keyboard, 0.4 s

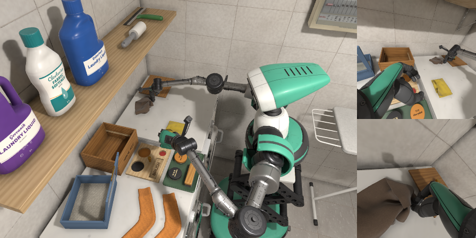R -170 1028 1235, -1 100 2, -31 -2 95, 0, tips 15 39 125, 23 47 124, 7 49 125, -10 40 59, -21 40 53. L -30 832 743, 19 71 68, 96 1 -28, 36, tips 15 -22 124, 24 -72 125, 6 -72 126, -10 -40 66, -22 -39 59. Base. Camera 1043, 0 70 71, 100 0 0

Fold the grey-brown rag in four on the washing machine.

R> r33 s1 z41 thumb 0 -20 2 index -1 20 -1 middle 0 20 -1 ring 0 0 3 little 0 -1 2
